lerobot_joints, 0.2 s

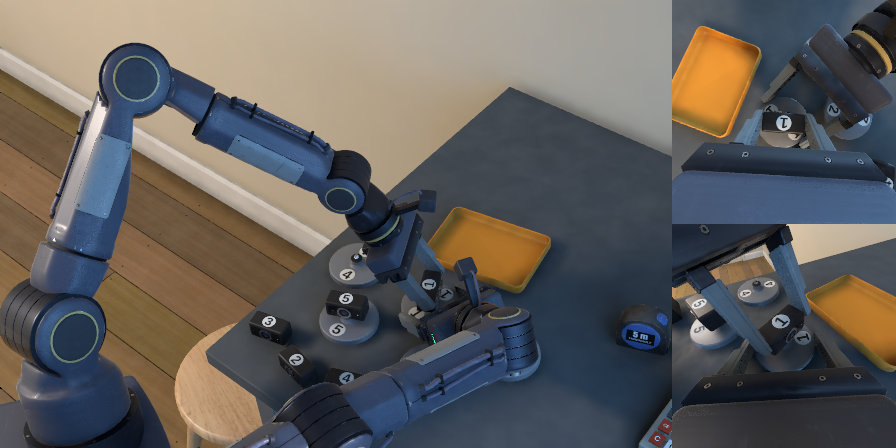R joints -22 95 -4 20 46 73 81, 584 246 888, -26 81 -52, 95 30 0, 89. L joints 34 38 32 96 -44 28 -8, 582 256 925, 45 -22 -87, -45 -89 -1, 59. Torso joints 524. Camera 357 -824 2162, 7 71 -70, 97 -20 -11
{"right_j1.pos": -21.9, "right_j2.pos": 94.7, "right_j3.pos": -4.0, "right_j4.pos": 19.7, "right_j5.pos": 46.3, "right_j6.pos": 73.5, "right_j7.pos": 80.6, "right_grip.pos": 80, "left_j1.pos": 33.8, "left_j2.pos": 38.2, "left_j3.pos": 32.5, "left_j4.pos": 96.3, "left_j5.pos": -43.9, "left_j6.pos": 28.4, "left_j7.pos": -8.2, "left_grip.pos": 54, "t1.pos": 524.2}

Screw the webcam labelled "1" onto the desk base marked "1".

{"right_j1.pos": -21.9, "right_j2.pos": 94.9, "right_j3.pos": -4.1, "right_j4.pos": 19.2, "right_j5.pos": 46.2, "right_j6.pos": 73.7, "right_j7.pos": 80.9, "right_grip.pos": 66, "left_j1.pos": 44.8, "left_j2.pos": 47.1, "left_j3.pos": 48.4, "left_j4.pos": 87.7, "left_j5.pos": -39.6, "left_j6.pos": 43.5, "left_j7.pos": -38.6, "left_grip.pos": 43, "t1.pos": 524.3}
